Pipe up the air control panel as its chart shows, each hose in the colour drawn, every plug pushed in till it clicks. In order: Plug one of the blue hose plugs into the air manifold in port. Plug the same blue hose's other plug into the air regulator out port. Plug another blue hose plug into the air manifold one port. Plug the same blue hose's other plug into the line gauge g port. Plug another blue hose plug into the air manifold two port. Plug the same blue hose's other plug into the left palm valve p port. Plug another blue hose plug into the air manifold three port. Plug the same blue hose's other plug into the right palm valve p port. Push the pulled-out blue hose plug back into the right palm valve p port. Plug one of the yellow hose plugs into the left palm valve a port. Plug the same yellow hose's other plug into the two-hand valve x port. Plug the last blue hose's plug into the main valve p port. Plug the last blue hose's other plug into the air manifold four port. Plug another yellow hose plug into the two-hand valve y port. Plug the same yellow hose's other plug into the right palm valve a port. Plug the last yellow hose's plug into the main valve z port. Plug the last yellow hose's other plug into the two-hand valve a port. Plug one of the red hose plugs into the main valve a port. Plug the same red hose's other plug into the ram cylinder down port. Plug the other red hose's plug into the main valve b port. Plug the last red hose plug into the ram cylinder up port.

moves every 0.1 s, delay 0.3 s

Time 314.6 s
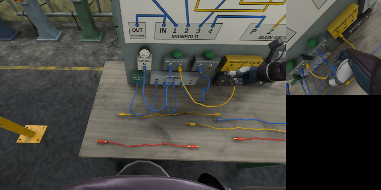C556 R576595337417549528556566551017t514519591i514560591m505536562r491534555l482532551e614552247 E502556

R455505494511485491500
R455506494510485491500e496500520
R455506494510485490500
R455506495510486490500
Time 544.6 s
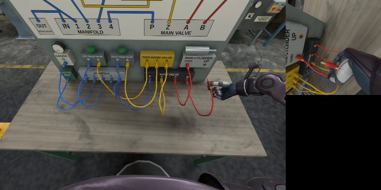C556 R570613339412522542529595511003t514527590i516548593m505538552r491535547l482535543e612566250 E502556

R505504533491510504500
R503507532493508503500
R501508529495507502500
R499506519
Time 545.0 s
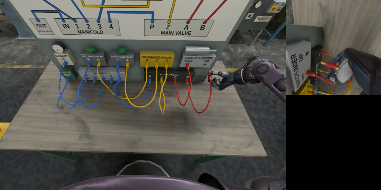C556 R574613353419522554521597492003t514527590i516548593m505538552r491535547l482535543e607572261 E502556

R499501507499502500500
R499499500
hold
hold
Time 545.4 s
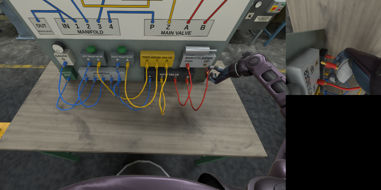C557 R575616362422523558517597484003t514527590i516548593m505538552r491535547l482535543e601576272 E502556

hold
R495500501
R492500504
R492500506
R496500507
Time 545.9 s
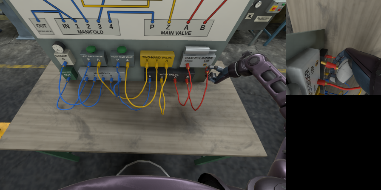C556 R575616363423523559517597484003t514527590i516548593m505538552r491535547l482535543e601576273 E502556

R499500507
R499499506
R499499504
hold
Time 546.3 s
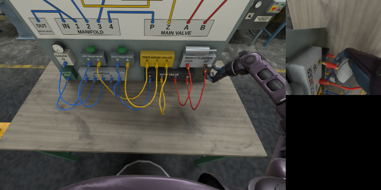C556 R573616365423523559517597484003t514527590i516548593m505538552r491535547l482535543e599577275 E502556

hold
hold
hold
hold
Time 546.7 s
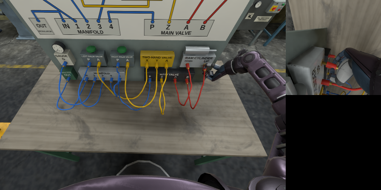C556 R573616367423523559517597484003t514527590i516548593m505538552r491535547l482535543e598577277 E502556

hold
R501499501
R504499501501500500500
R506498502
R506498503
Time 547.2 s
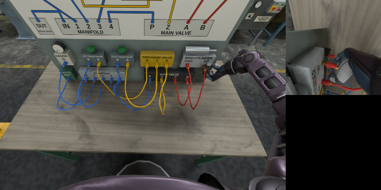C556 R573616367423523559517597484003t514527590i516548593m505538552r491535547l482535543e598577277 E502556

R505498505
R503498507500501500500
R501498509498501500500
R501498509497501500500
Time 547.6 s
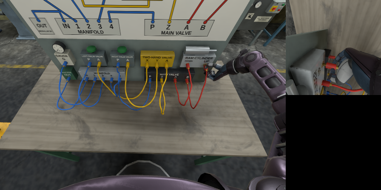C556 R575616367422523559517597484003t512527590i515548593m505538552r491535547l482535543e598577277 E502556

R501498510497501500500
R501498511497501500500
R501499512498501500500
R500499511498501500500
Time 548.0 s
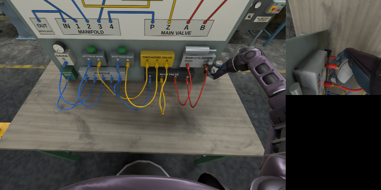C556 R576616370422525558517597481003t511527590i515548593m505538552r491535547l482535543e595577282 E502556

hold
hold
R501499508500501500500
hold
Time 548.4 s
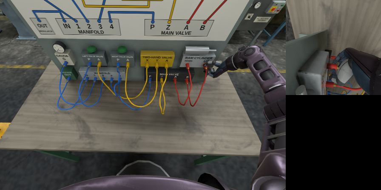C556 R576616372423527558516596477002t510528590i515548593m505538552r491535547l482535543e593576286 E502556

hold
R500499502504500500500
R500500496507499499500
R500499495
R500499496502500500500
R500499496
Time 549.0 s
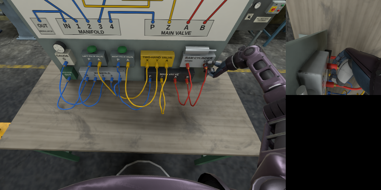C556 R576616371423526558516596478002t510528590i515548593m505538552r491535547l482535543e593576285 E502556

hold
hold
R501499497t506524485i506475479r500501500l500501500
Rt504518489i504481485m500500502r500500501l500500501
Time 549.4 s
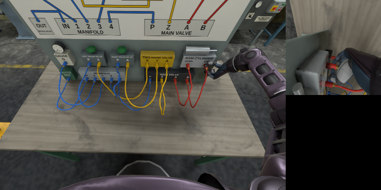C557 R576616369423524559517597483003t512527590i515548593m505538552r491535547l482535543e596577279 E502556

Rt503504497i501498495m500500505r500499503l500499502
Rt502493500i499511498m500499509r500498506l501498506
Rt501491500i498512498r500499508l500499504
Rt501491500i498512499r500500507l500499503
Rt500496500i499505500m500500502l500500503
